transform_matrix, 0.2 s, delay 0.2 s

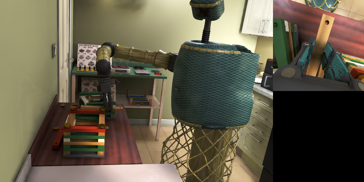R 588 -97 128, -16 5 -99, 28 96 0, 27. Base. Camera 990 1165 626, -40 -87 -29, -92 39 9
matrix: -0.946 0.279 -0.163 0.588 0.275 0.960 0.050 -0.097 0.171 0.003 -0.985 0.128; gripper: 0.027
base: 0.000 0.000 0.000

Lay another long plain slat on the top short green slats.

matrix: -0.846 0.511 -0.151 0.582 0.503 0.859 0.092 -0.127 0.177 0.002 -0.984 0.204; gripper: 0.000
